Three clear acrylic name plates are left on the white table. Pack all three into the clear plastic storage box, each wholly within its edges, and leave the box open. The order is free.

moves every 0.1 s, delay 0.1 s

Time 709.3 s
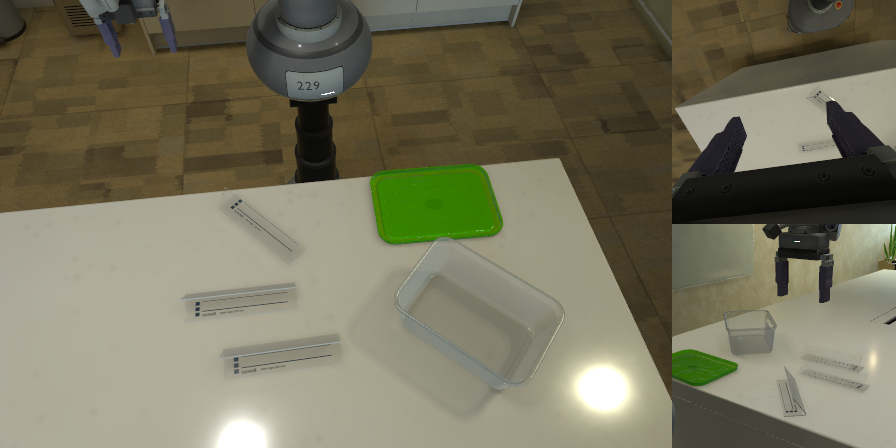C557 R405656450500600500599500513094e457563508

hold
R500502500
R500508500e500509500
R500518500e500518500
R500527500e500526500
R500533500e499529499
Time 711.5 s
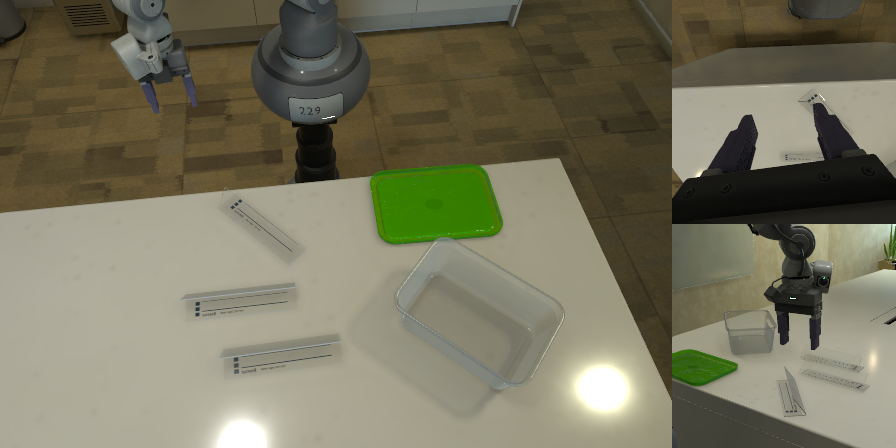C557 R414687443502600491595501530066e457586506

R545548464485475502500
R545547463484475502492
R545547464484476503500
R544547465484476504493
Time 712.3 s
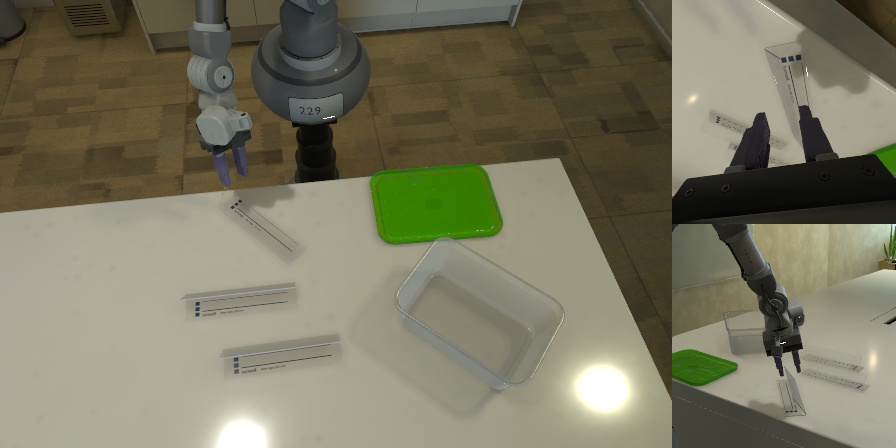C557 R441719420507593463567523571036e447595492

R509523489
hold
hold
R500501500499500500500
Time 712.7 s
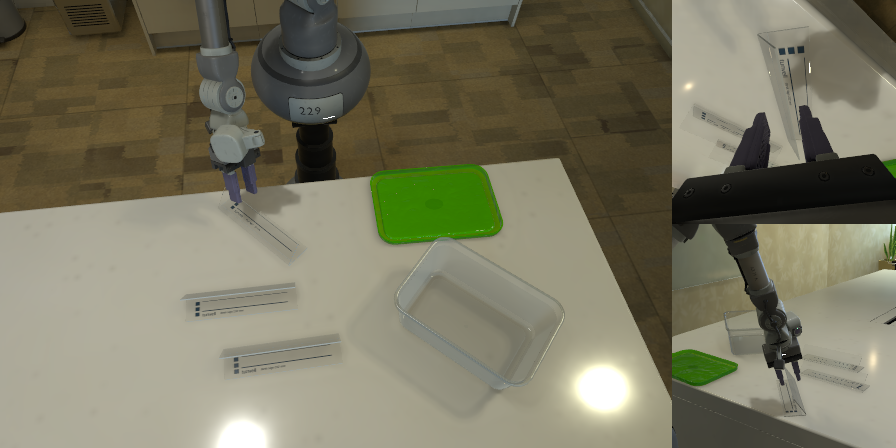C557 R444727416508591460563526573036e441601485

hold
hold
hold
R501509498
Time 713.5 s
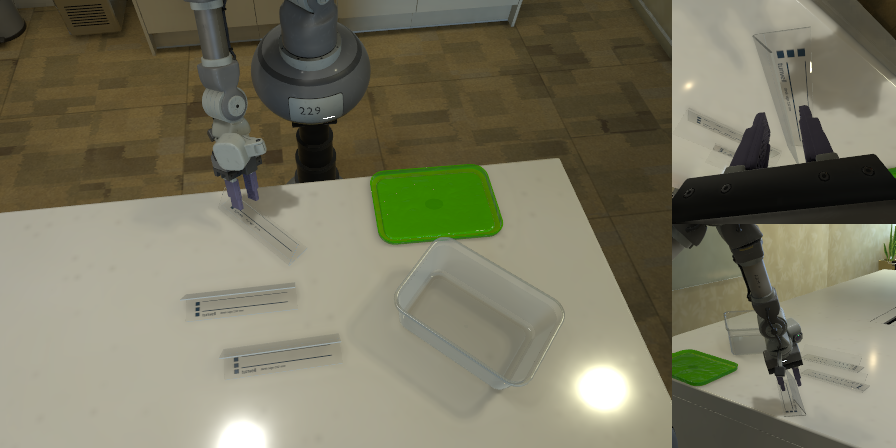C557 R445732414508591460563527573036e439605481

R501511495
R501506498
hold
hold
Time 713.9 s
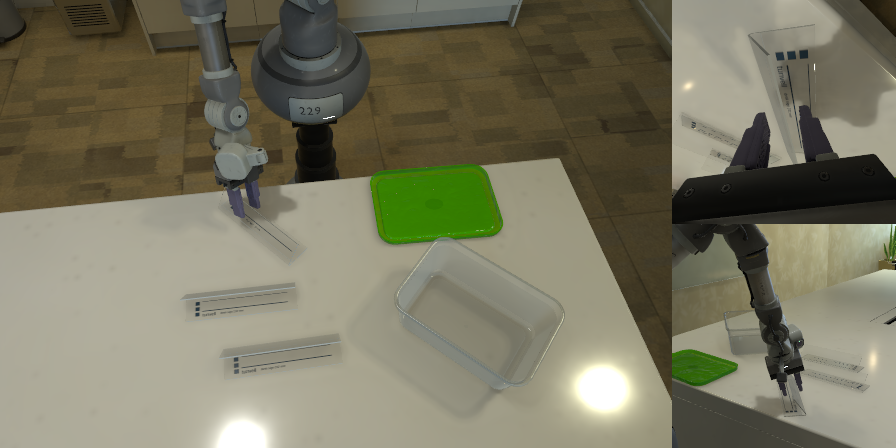C557 R445736413508591460563527573036e437609478

R500500500500500500464
hold
hold
hold
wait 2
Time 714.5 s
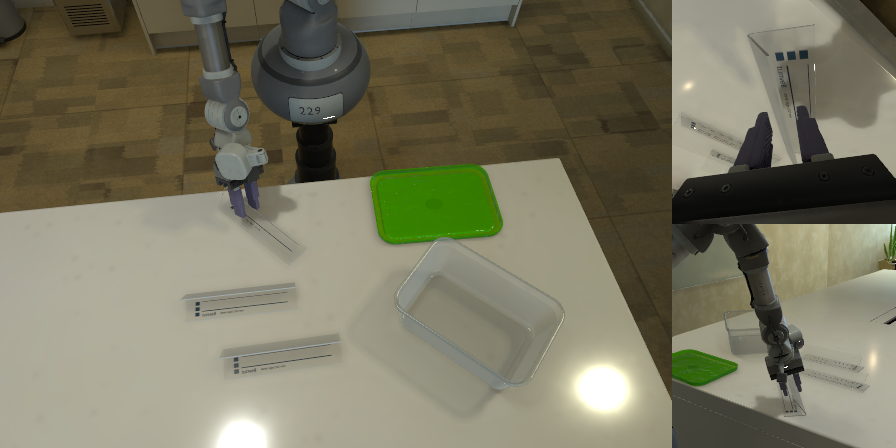C557 R445736413508591460563527573020e437609478

R501501502
hold
hold
hold
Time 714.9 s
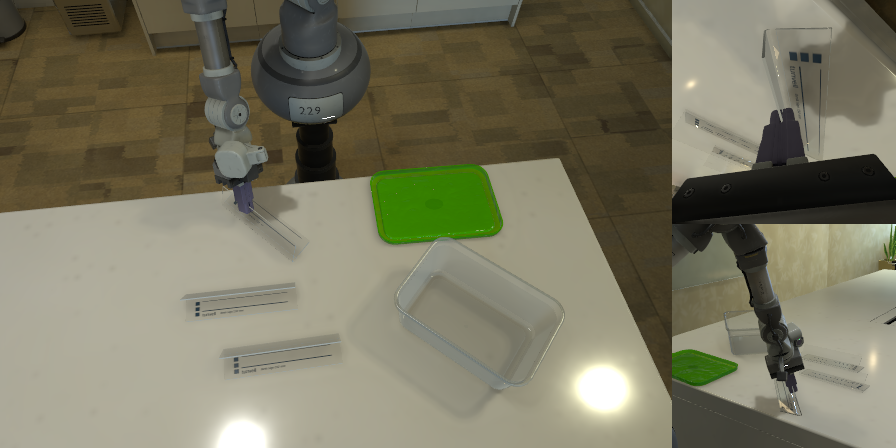C557 R445735412507591458563529573001e438608478

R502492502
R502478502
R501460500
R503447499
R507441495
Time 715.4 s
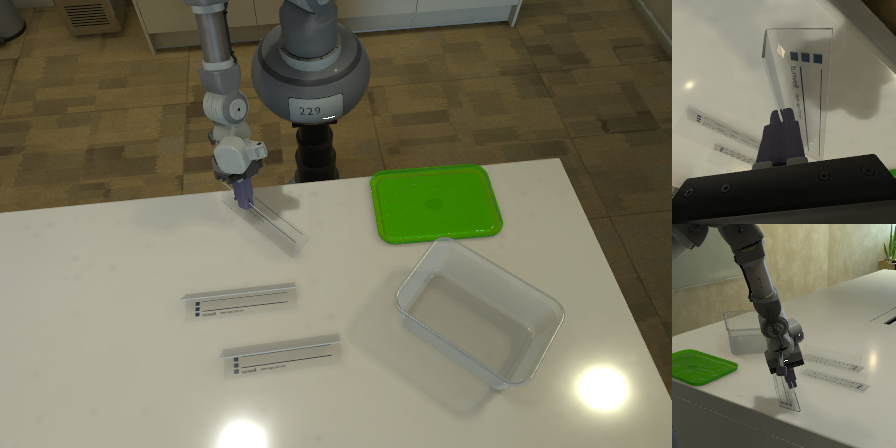C557 R445730413508591459563527573001e440604481

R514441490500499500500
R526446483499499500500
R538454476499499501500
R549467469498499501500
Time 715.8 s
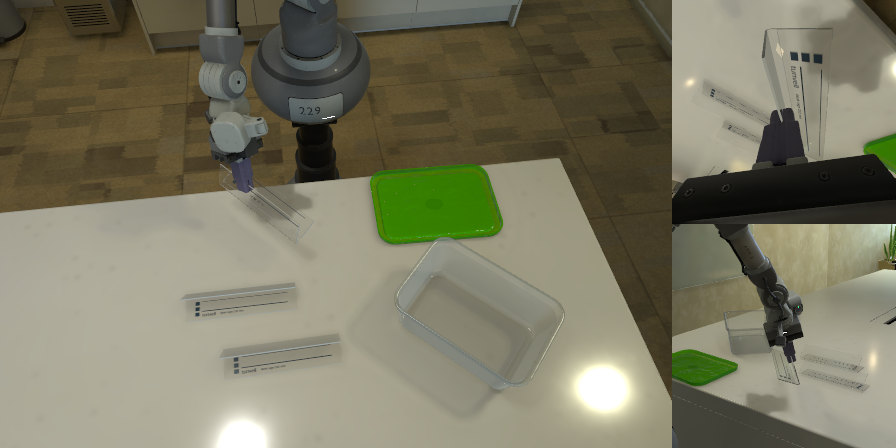C557 R449711410508591459563527573001e452594489

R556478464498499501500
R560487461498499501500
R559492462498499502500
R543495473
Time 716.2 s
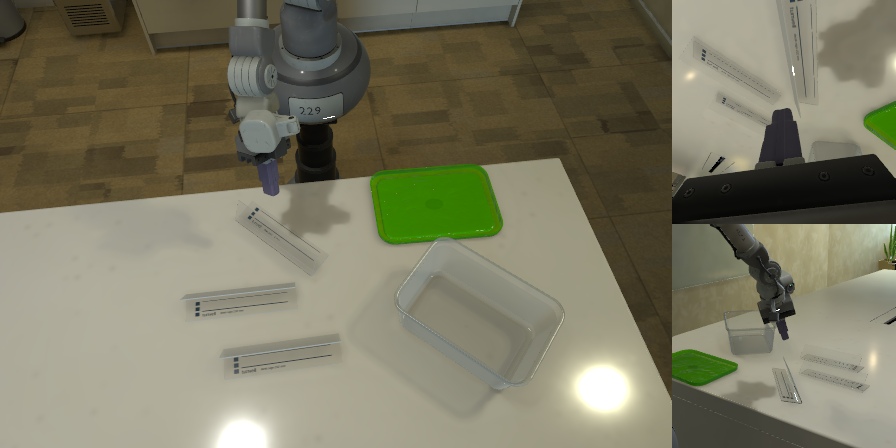C557 R466702399508590458562529573000e465592487

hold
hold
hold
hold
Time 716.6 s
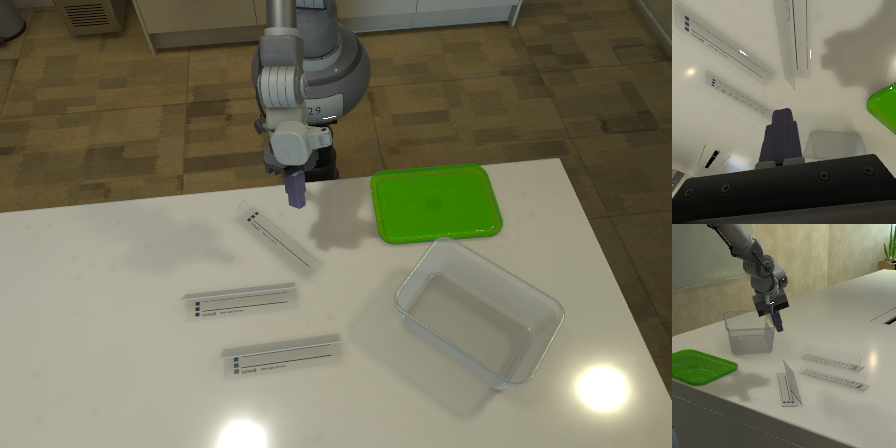C557 R477701392506590457561531573000e473594483

hold
R494505505500500500510
R486511511501501499516
R475520520
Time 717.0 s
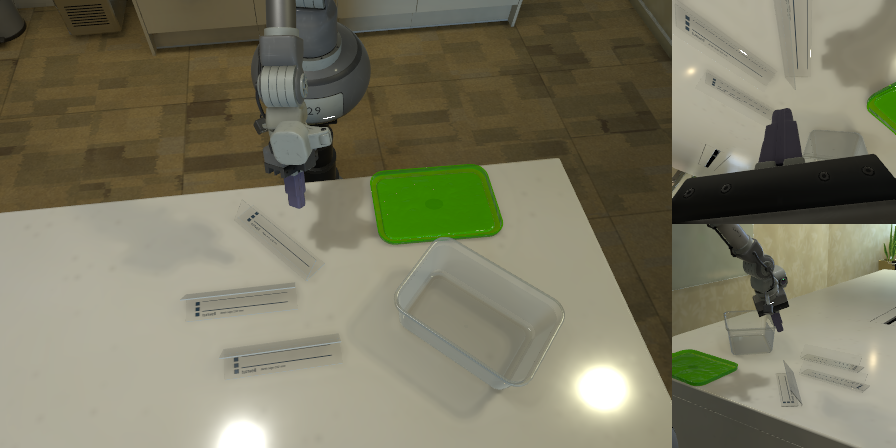C557 R476701393506590457560531573000e473594483

R467526526501502499524
R462531530501502499500
R461534530502503498522
R464538527
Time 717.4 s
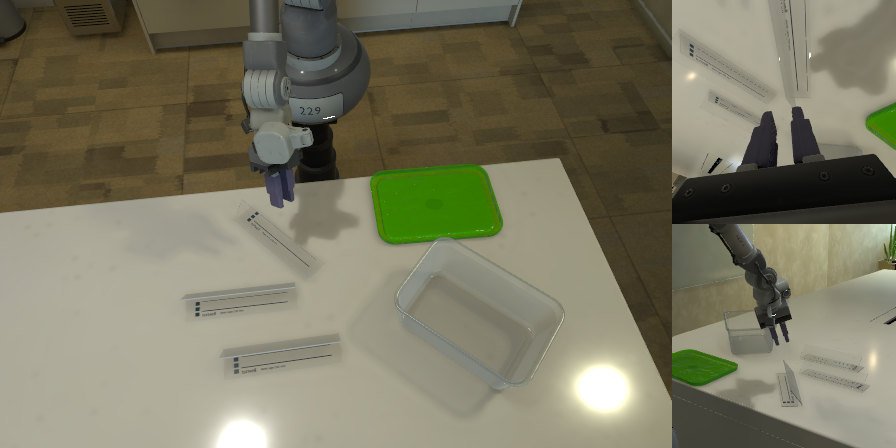C557 R465710401507590458562529572032e462595483

R468541521502502498504
R478538512
R488531504
R496520500
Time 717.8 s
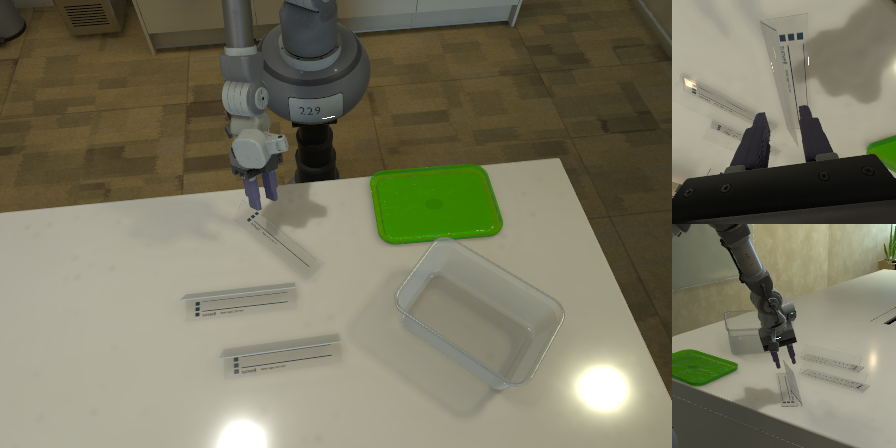C557 R456722407507591459564527572036e452600480

hold
hold
hold
hold
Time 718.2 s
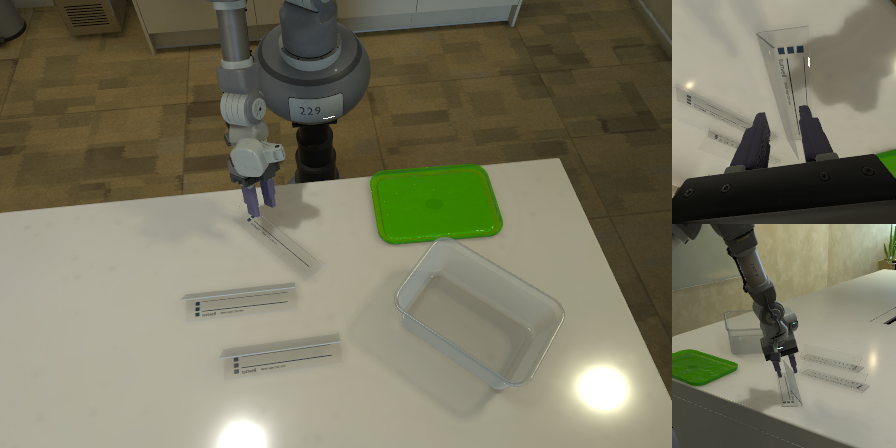C557 R455727407508591460564526572036e450603477

R501508497
R501517495
R501524493
R502524492
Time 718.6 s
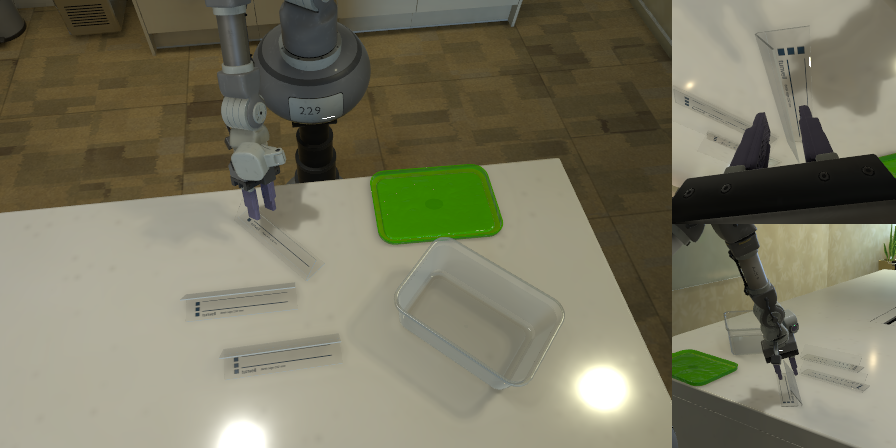C557 R455731406508591460564526572036e449606474

R502518493
R502511495
R501506498
hold
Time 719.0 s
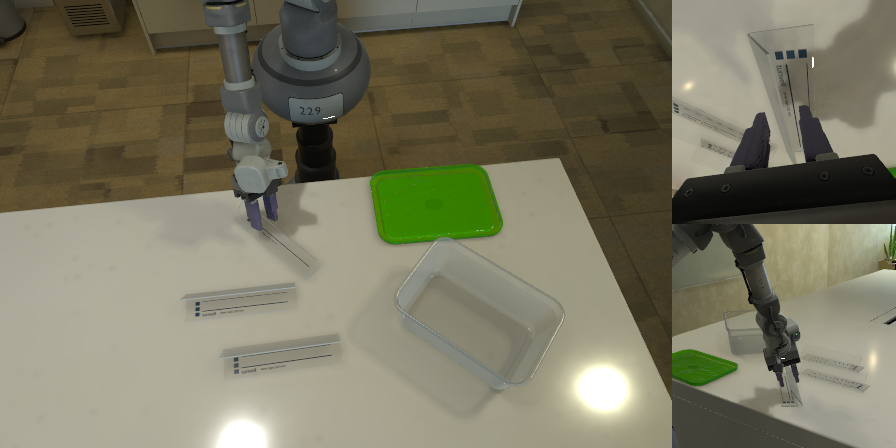C557 R456736404508591460564526572036e448609471

hold
R500500500500500500464
hold
hold
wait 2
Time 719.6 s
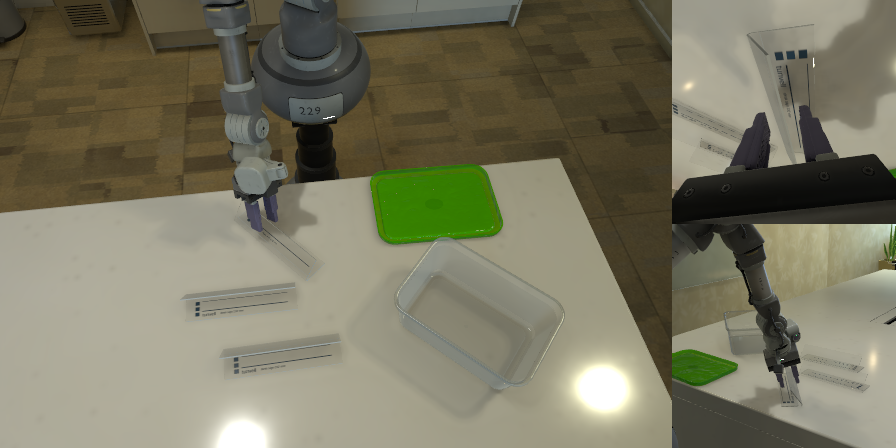C557 R456736404508591460564526572035e448610470

hold
hold
hold
hold
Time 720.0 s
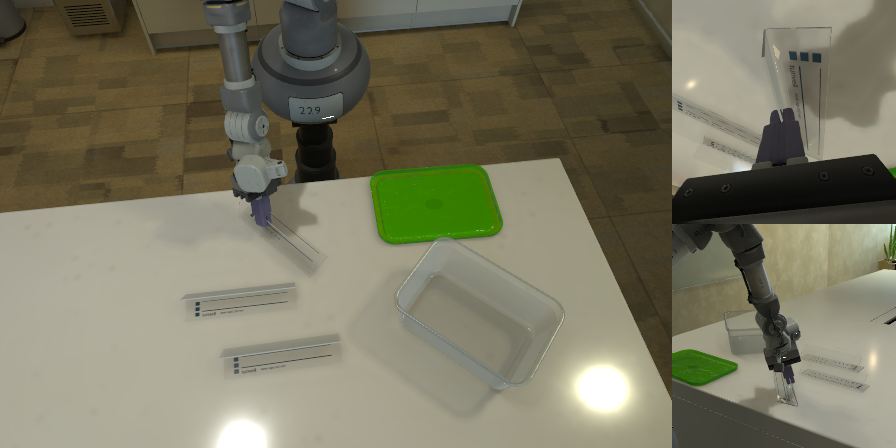C557 R455735403507591458564528571001e449609471

hold
R502492502
R502479502
R501460501
R502447500
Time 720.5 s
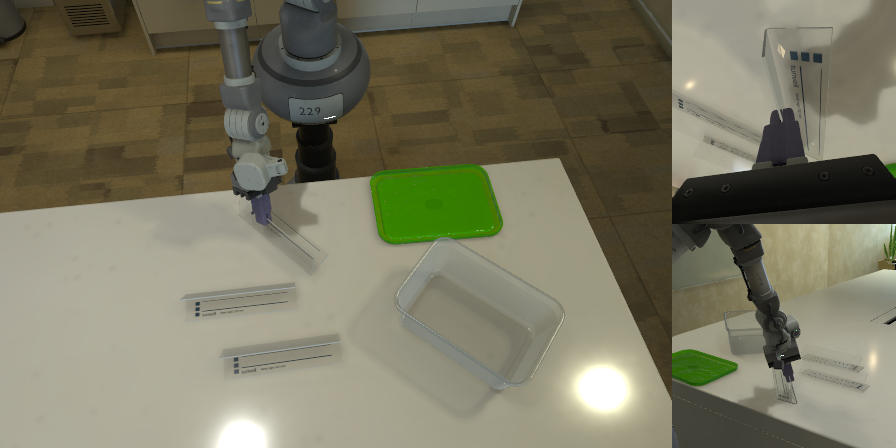C557 R456732404507591459564527572001e449608472

R507441496500500500500
R514441491
R526446484499499501500
R537454477
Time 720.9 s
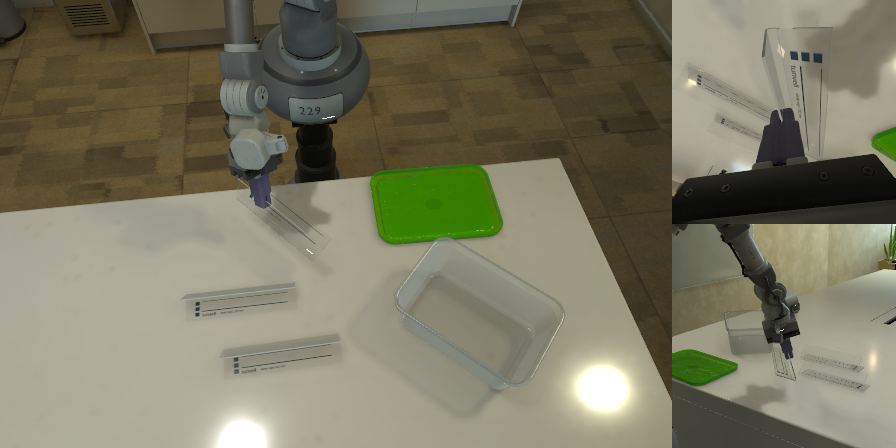C557 R458713402507591459564527572001e456598481

R548466471498499501500
R556477465498498501500
R560485463497498502500
R562490461497498502500
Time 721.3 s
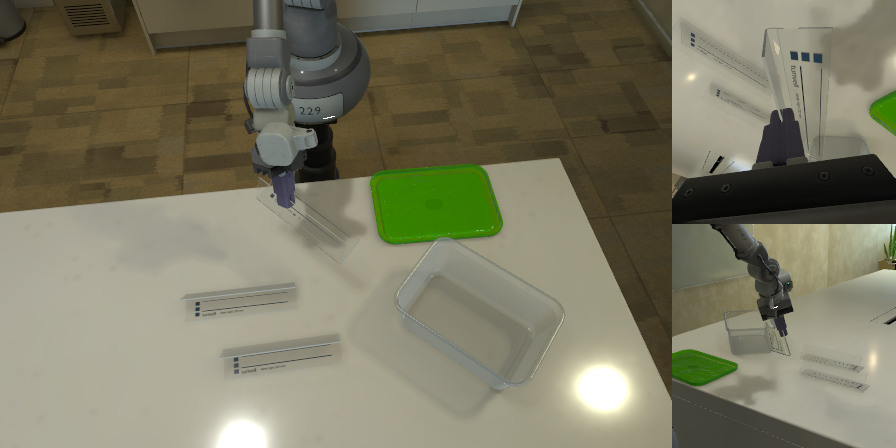C557 R474702393507591458563529572001e468594483

R563492462497498502500
R564492461497498502500e545517480
R564493462e545520480
R564493461497498501500
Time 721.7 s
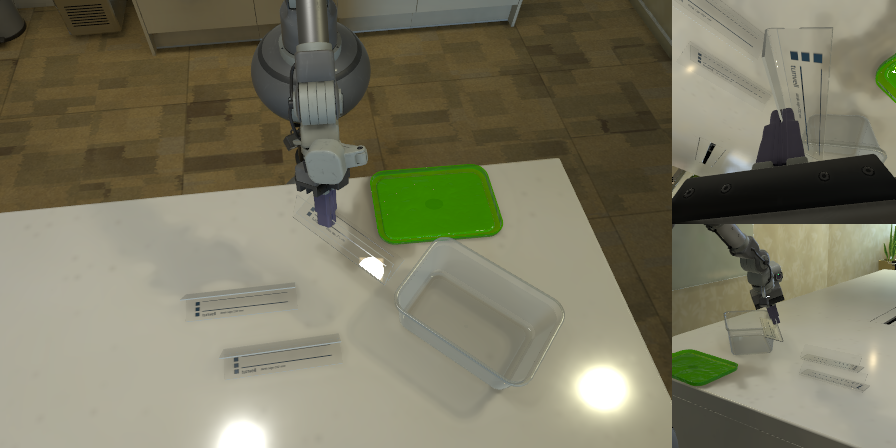C557 R494700380506590456561532573001e482599476

R563493461497498502500
R563493461497498502500
R563493461497498502500
R563493461497498501500
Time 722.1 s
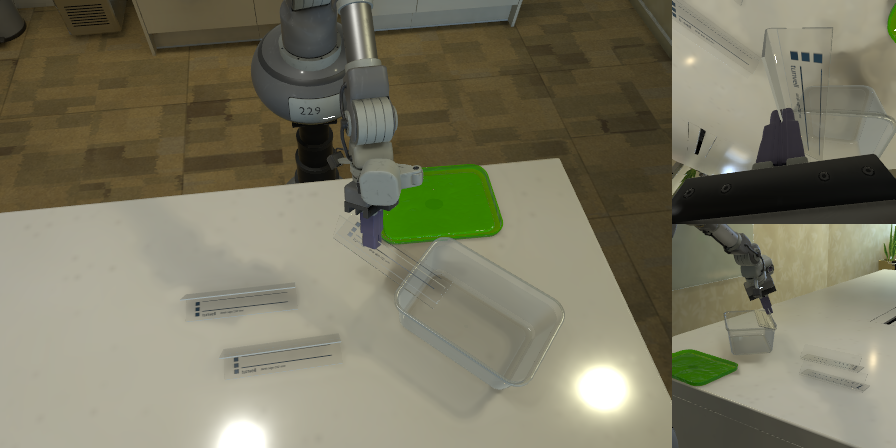C557 R515698367505589455558534573001e496607469

R562493461496498501500
R562494461496498501500
R561498461497498501500
R558504464497498501500
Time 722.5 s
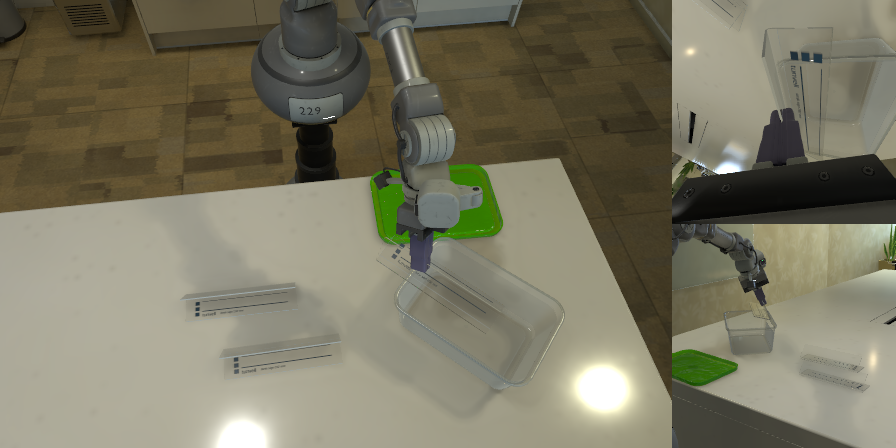C557 R535695354504588452556538574001e507620462

R542515474
R524523484
R509520493
hold
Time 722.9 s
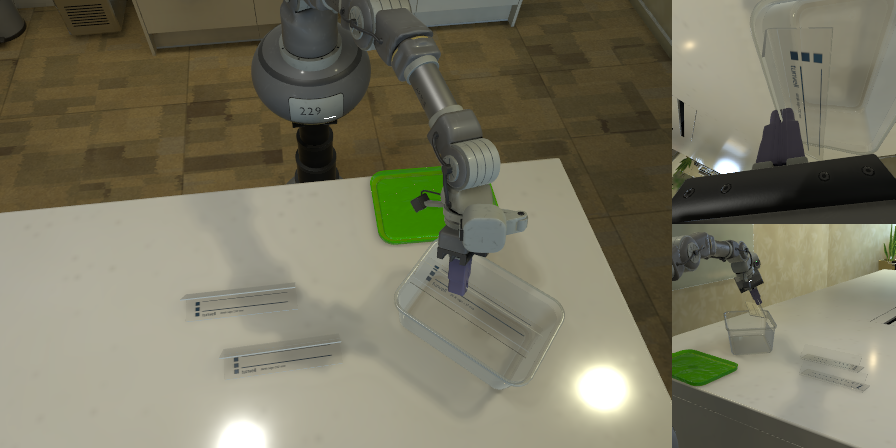C557 R549701346503587451555539574001e515643453

R500504499499500500500
hold
hold
hold
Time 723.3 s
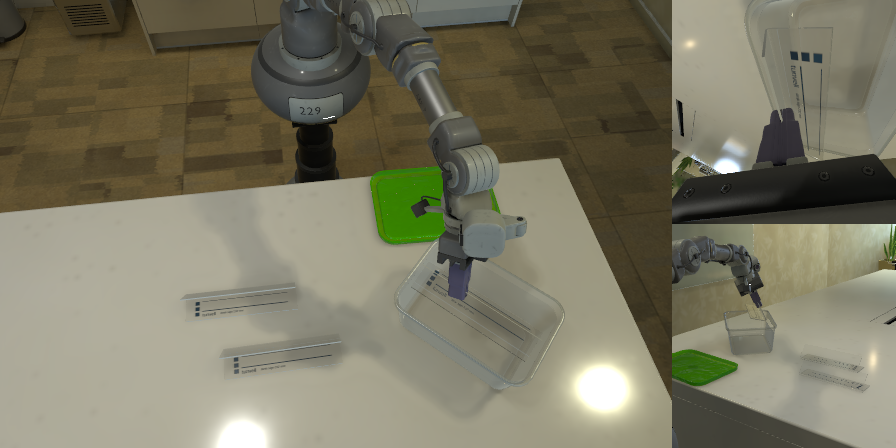C557 R549702346503587450555540573001e515644453

R500509500
R500519500
R500533500
R500540499
R500545499
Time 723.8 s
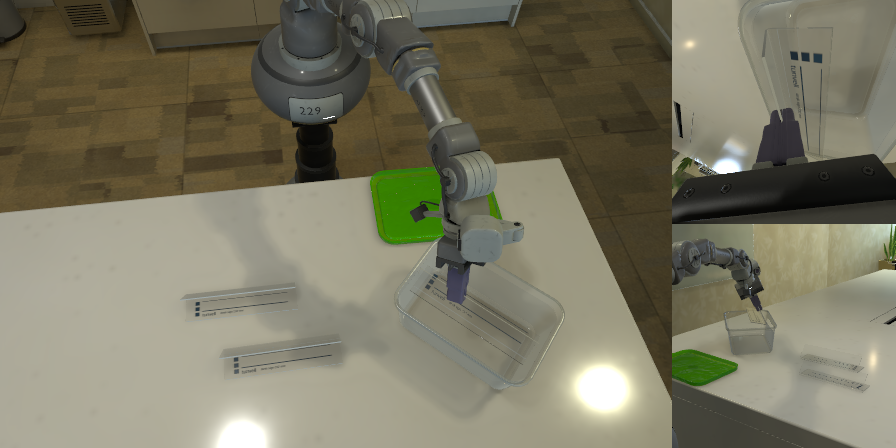C557 R549709346503587450555540573001e516647452

R500546499499499499500
R500545499
R499542499
R498535499
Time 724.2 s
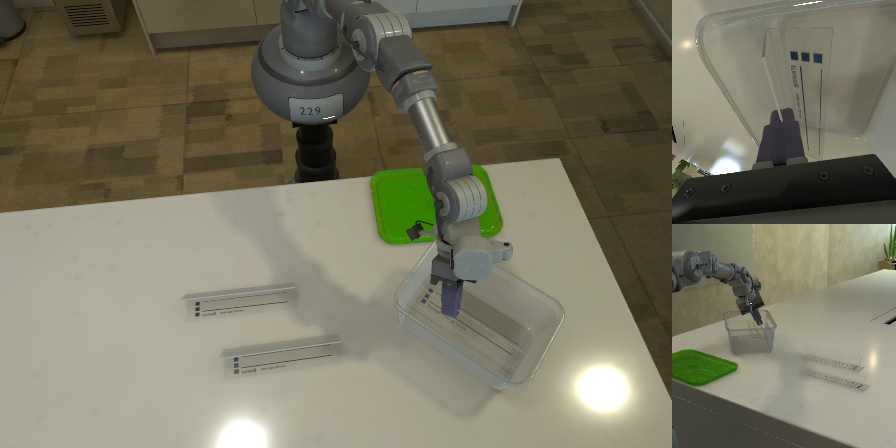C557 R549722345504587450555540574001e516652451

R498528499
R498518498
R499510499500500500512
hold
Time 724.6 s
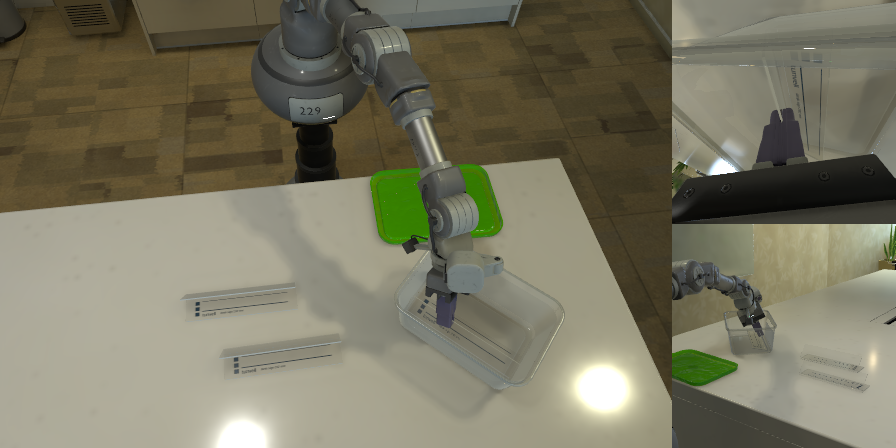C557 R549733345504586450555540574001e516660450

R501501501500500500519
R502500503
R502500504
R502499504
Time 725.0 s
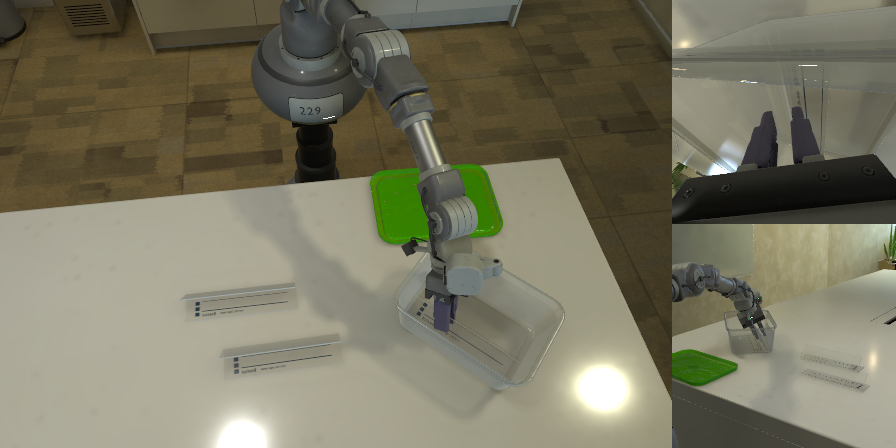C557 R549734345504586450555540574020e516660450

hold
hold
hold
R502489503
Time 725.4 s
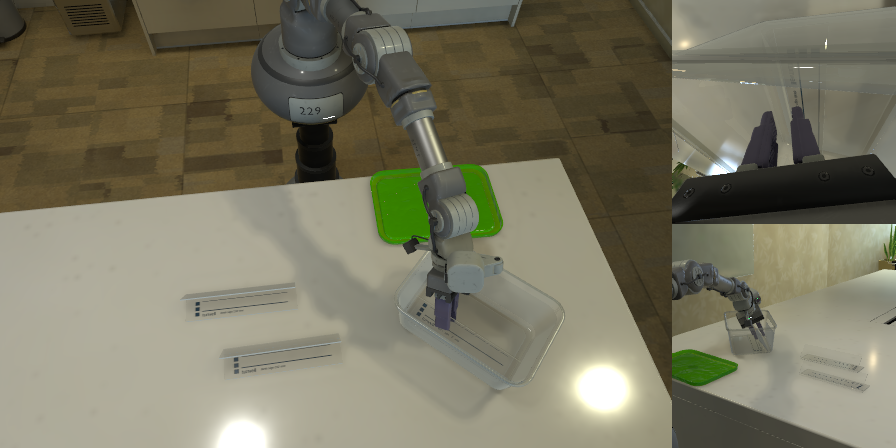C557 R549734346504586450555540574020e517658450

R504475506
R504456506
R501442505500502499504
R491440501501510496500
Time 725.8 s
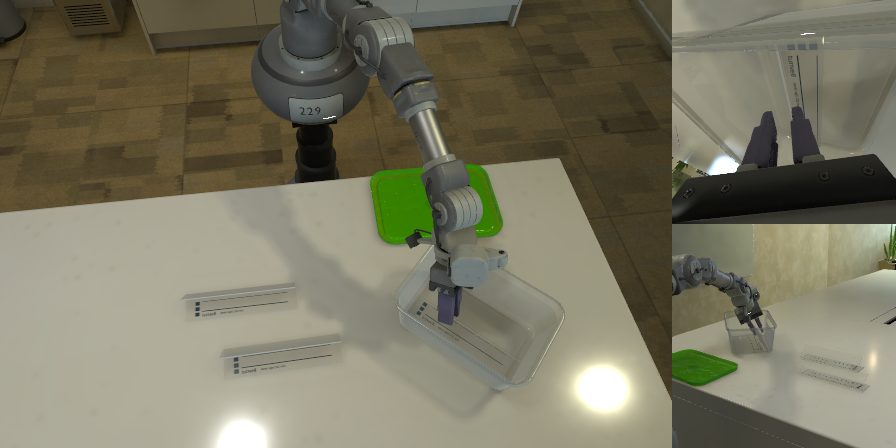C557 R551728347504586450555540574020e518653452

R479447499502519492507
R469465498502528488500
R463481497502533485510
R460494497502536484500
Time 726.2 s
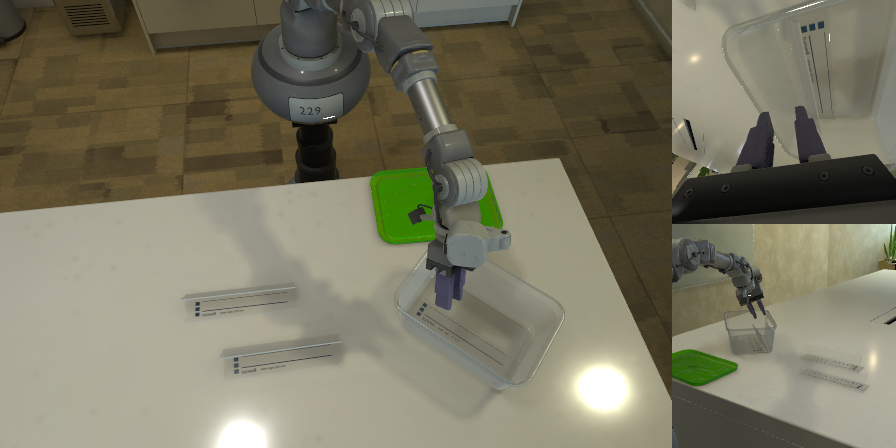C557 R546710347503587450569535564027e515642454

R460500496501537484504
R459502496501537484500
R459503496500537485504
R459503497500538485500
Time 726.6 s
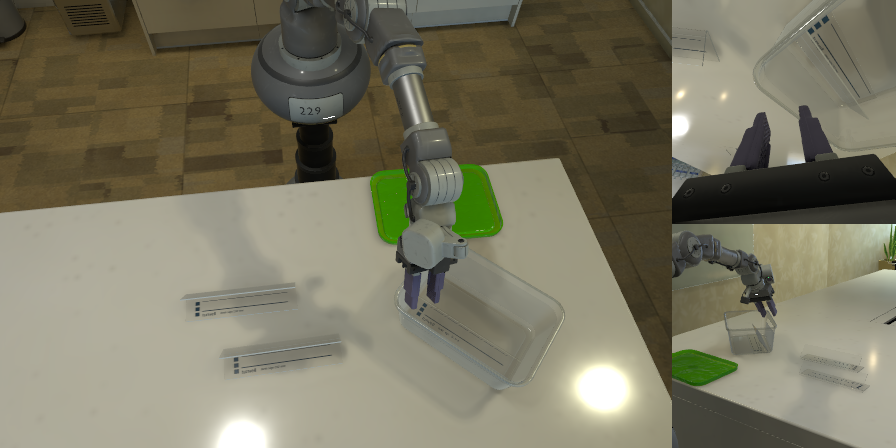C557 R531709345498587452596516525039e511638453

R459503497499538485503
R459503497499538485500
R459503496498537485504
R459502496498537485500
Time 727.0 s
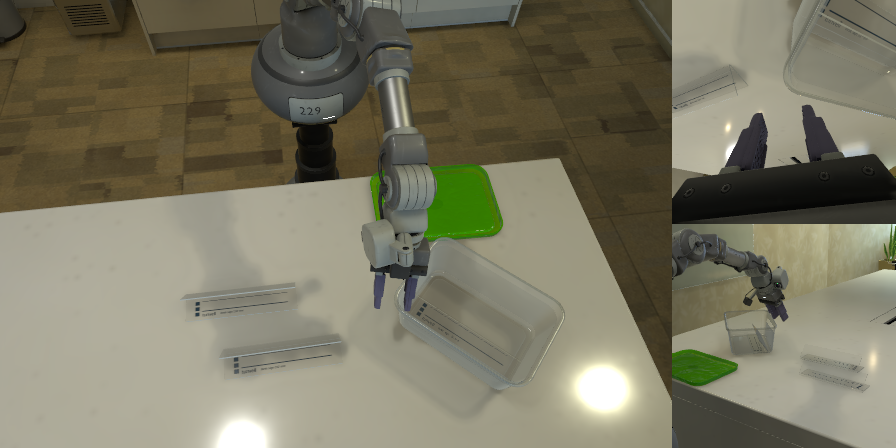C557 R519710344493588453599501487042e510638453

R459503496497538485504
R459503497497538485500
R459503497496538485504e495505496
R459503497496537485500
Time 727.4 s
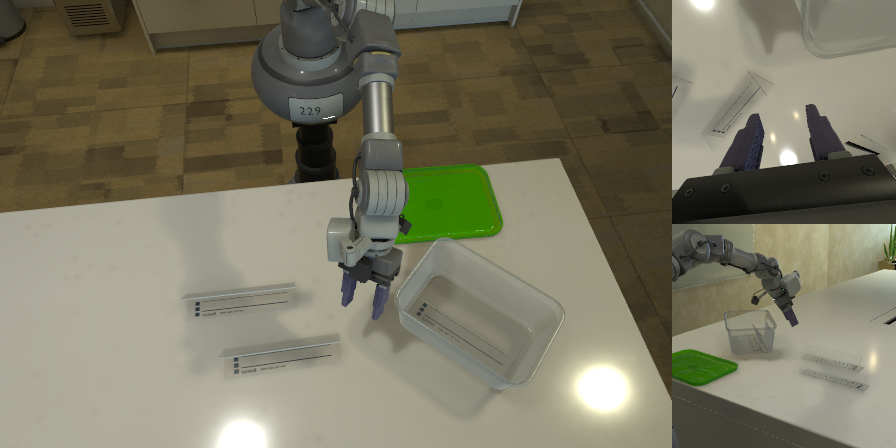C557 R504711343489588454580481443054e506638451

R459503496495537486503
R459505496495537486500
R459510495495537486503
R462522494495533488500
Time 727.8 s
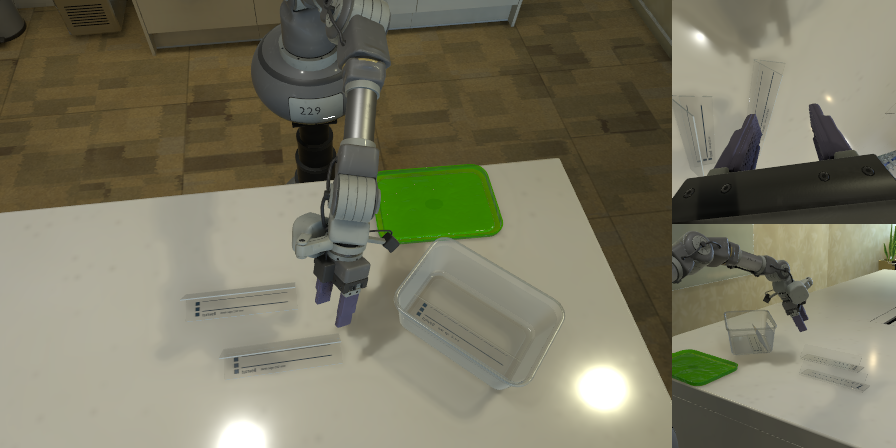C557 R491713341484588455545466418060e503641449

R467535492495528490500
R477540491497518493500
R487537492498510497500
R494525495
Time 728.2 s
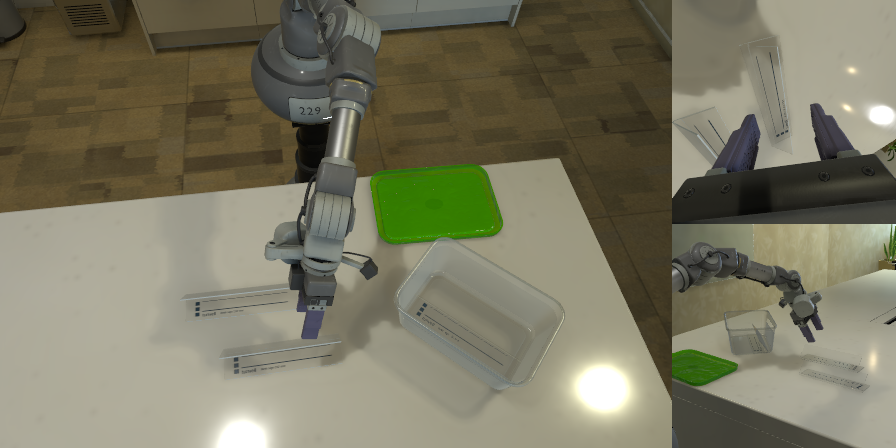C557 R481722339481588456517459410060e500649446

hold
hold
hold
R500500501
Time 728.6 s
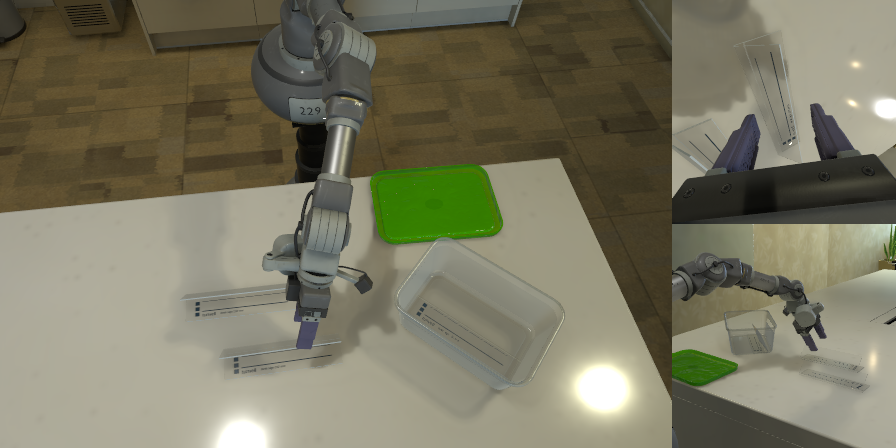C557 R480728338480588457513458410060e499654444

hold
hold
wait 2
R499509498
R498517496
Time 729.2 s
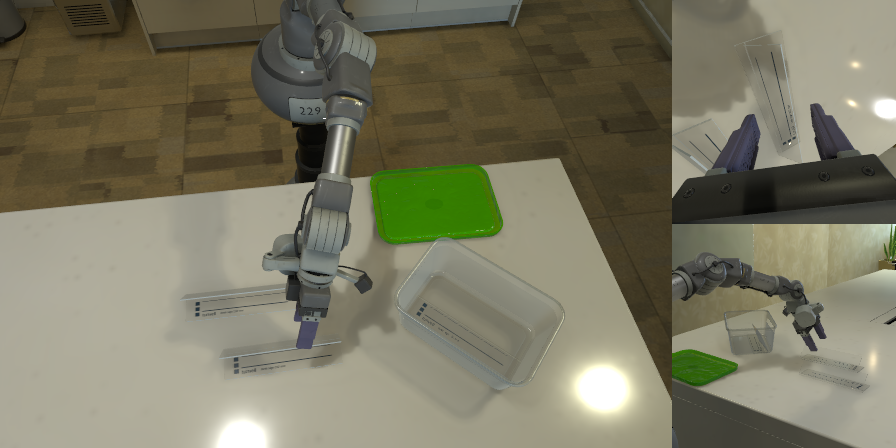C557 R480728338480588456514458410060e499654445

R496524493
R495523491
R496518493
R498511495
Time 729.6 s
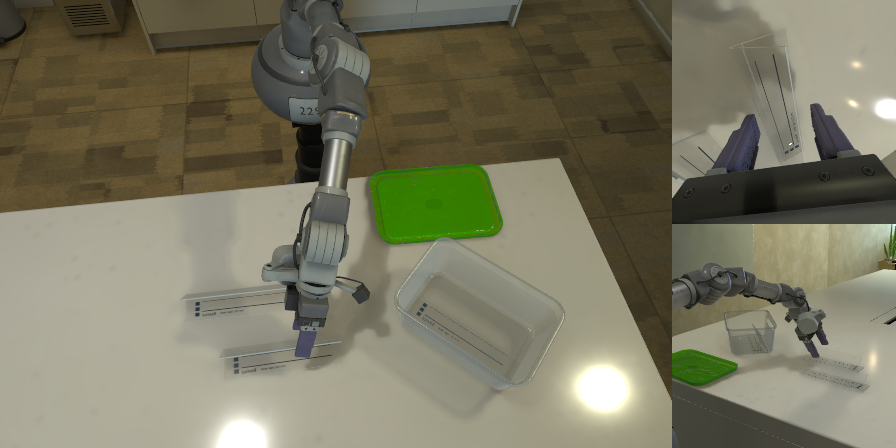C557 R479735335480588457514459410060e497661443

R499505497
hold
hold
R500500500500500499460
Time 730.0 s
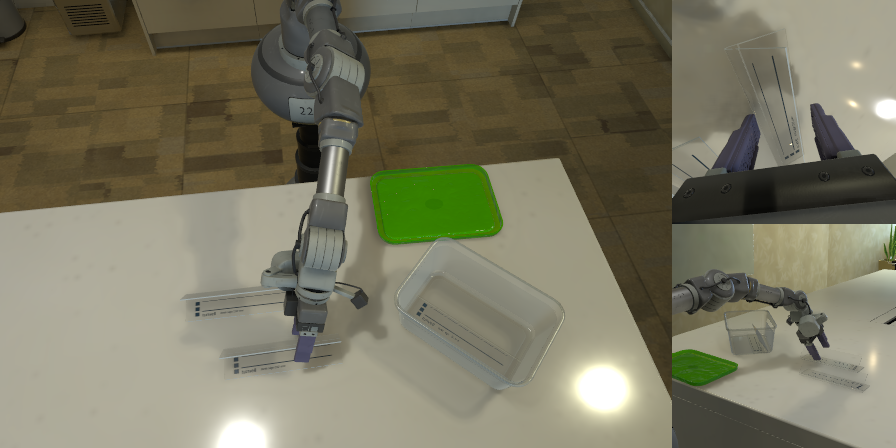C557 R478737334480588457514459410060e494665442

R500500500500500499460
R500500501500500500460
R500500501500500500460
R500500501500500500468
hold
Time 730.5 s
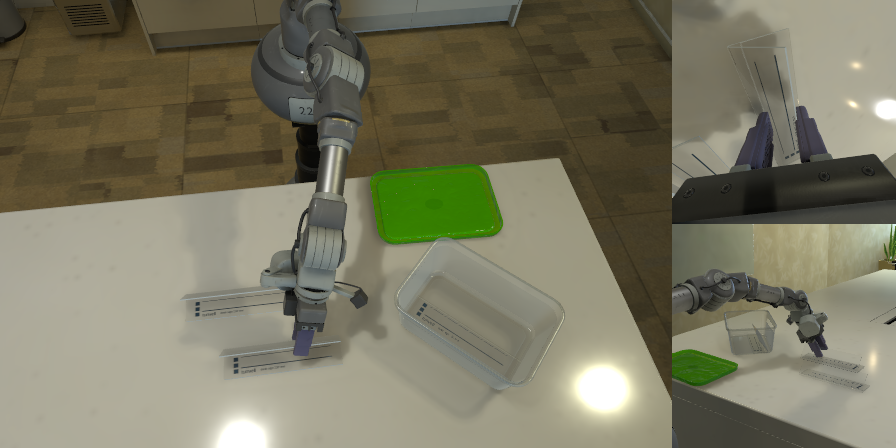C557 R478736335480588456513458410024e494665442

hold
hold
hold
hold
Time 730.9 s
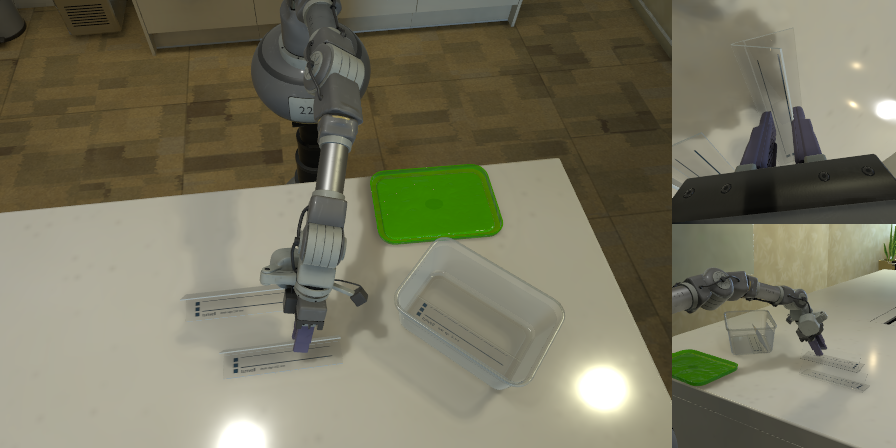C557 R478736335480588457514459410021e494664442

hold
R500503497
R500498497
R500494497
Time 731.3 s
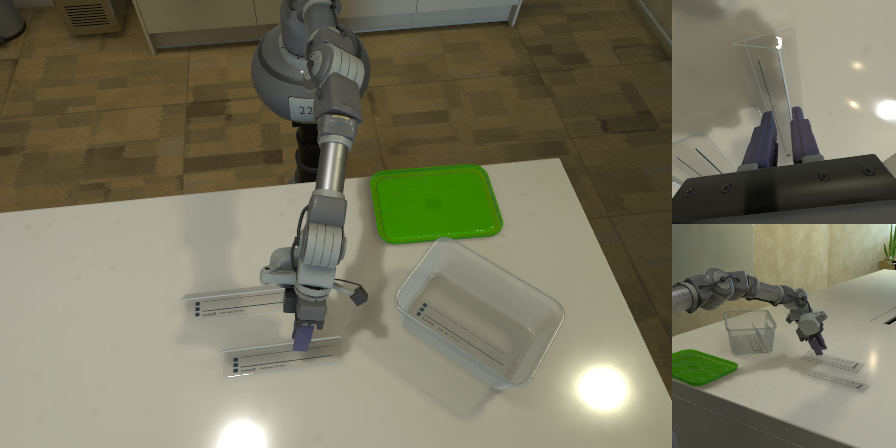C557 R478736335480588457514459410020e494664442

R500491498
R500478499
R500463500
R500451500
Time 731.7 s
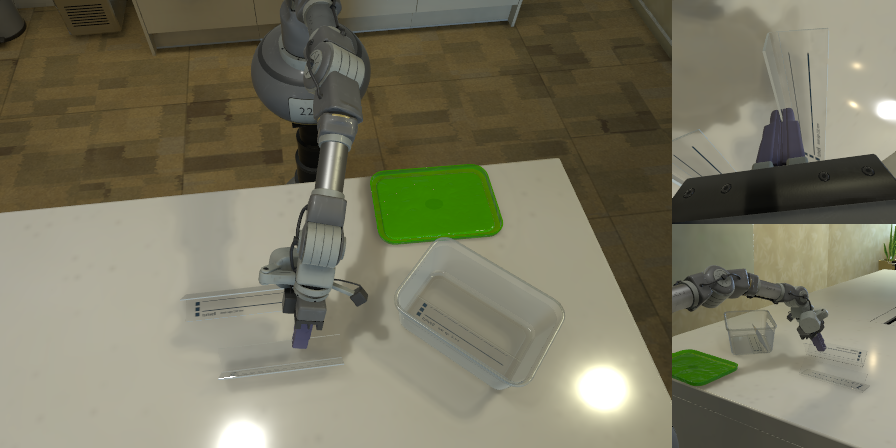C557 R478733334481588457513459410001e494662442

R501444500500499501500
R504439501500497502500
R509439503501493504500
R520444506503484507500
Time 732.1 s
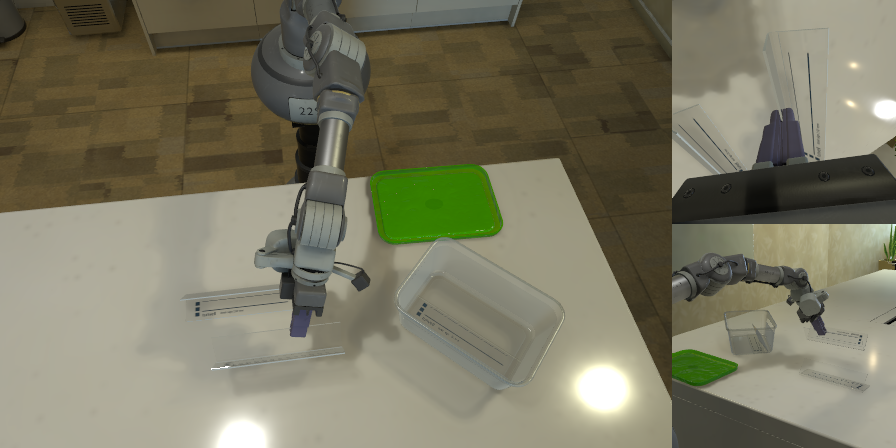C557 R479716334481588456515459410001e495653444

R531452509504475511500
R540464511505467514500
R545475512505464517500
R546486512505462518500
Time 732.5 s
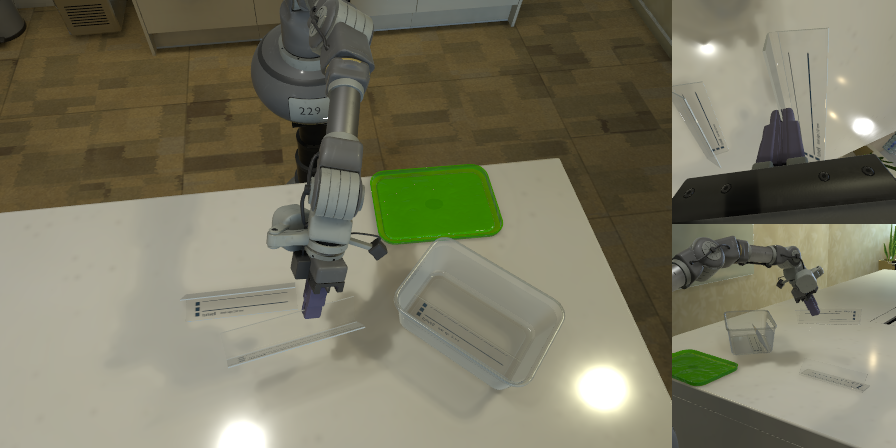C557 R487700337482588455539465415001e498642447

R546492512505462518500
R547494512505462518500
R547496513505463518500
R547495512505463518500e522493513
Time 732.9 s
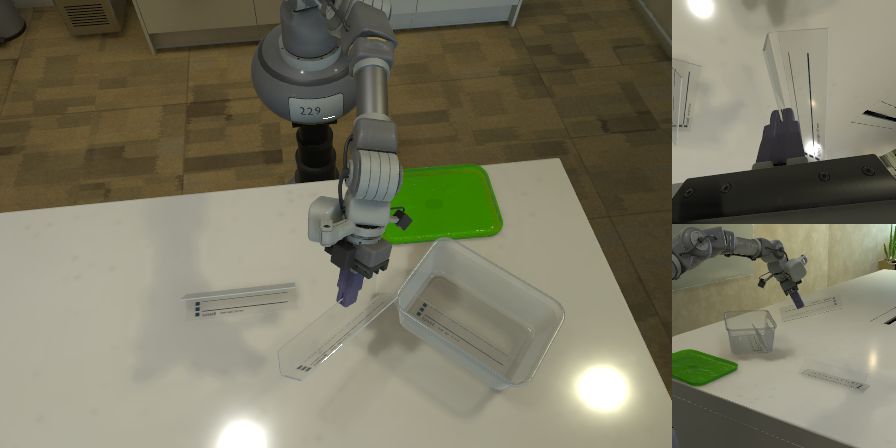C557 R502696340484587453577481439001e506636452

R547497513504463518500
R547496512504462518500
R547496513503462519500
R546495512503463519500
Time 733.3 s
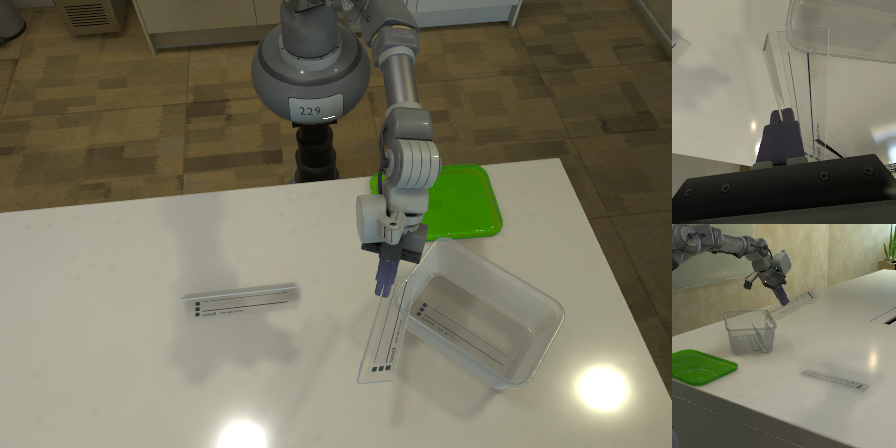C557 R518695344487586451597502477001e513634456

R547496513503463519500
R547496512503463519500
R547496512503463519500
R547495512502463520500
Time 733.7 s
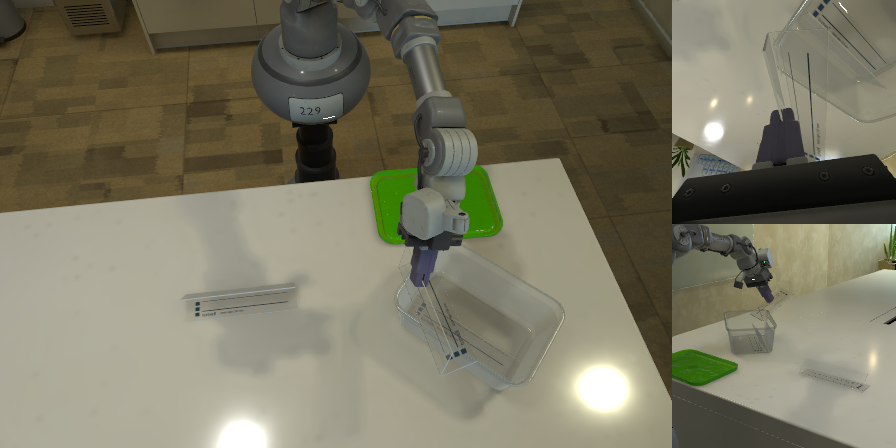C557 R535694349489585449593527525001e519633460

R547497512502463520500
R545505512502464519500
R541514511501468517500
R529524508501477512500
